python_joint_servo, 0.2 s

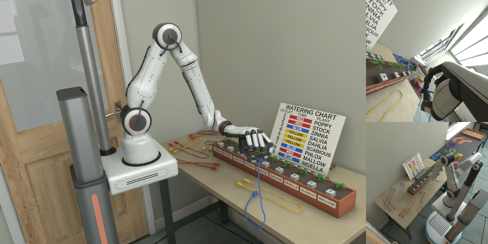R joints 7 23 140 94 -79 -15, 473 -287 974, -2 -63 -77, 49 -68 54, 0, tips 23 54 155, 35 79 156, 9 65 89, -14 62 79, -31 60 72. Torso joints 589. Base. Camera -225 -1194 1558, 36 87 -33, 91 -41 -10
arm.servo_j([0.126, 0.395, 2.438, 1.637, -1.373, -0.261])
arm.gripper.move(0.000)
arm.move_thumb(0.023, 0.054, 0.155)
arm.move_index(0.035, 0.079, 0.156)
arm.move_middle(0.009, 0.065, 0.089)
arm.move_ring(-0.014, 0.062, 0.079)
arm.move_little(-0.031, 0.060, 0.072)
torso.move(0.589)
base.move(0.000, 0.000, 0.000)

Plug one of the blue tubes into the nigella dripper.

arm.servo_j([0.197, 0.397, 2.452, 1.352, -1.325, -0.386])
arm.move_thumb(0.028, 0.073, 0.145)
arm.move_index(0.030, 0.063, 0.145)
arm.move_middle(0.009, 0.064, 0.089)
arm.move_ring(-0.014, 0.062, 0.078)
